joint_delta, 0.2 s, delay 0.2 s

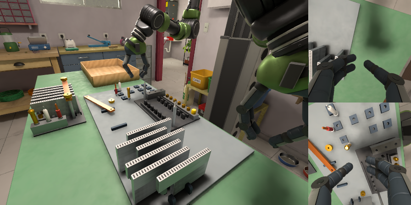R joints -20 4 100 -22 -70 -144, 531 -94 153, 0 1 -100, -97 24 0, 28, tips 0 -23 146, 12 22 147, -12 22 147. L joints 16 14 91 -40 -97 -104, 523 418 178, 0 0 -100, -16 99 0, 16, tips 0 17 145, 12 -16 146, -12 -16 146. Torso joints 824. Base. Camera 804 479 348, -48 -74 -47, -85 53 2

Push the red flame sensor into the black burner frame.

R629561408538555436501t500500500i500500500m500501500 L500500500500500500501t500500500i500500500m500500500 B500500500
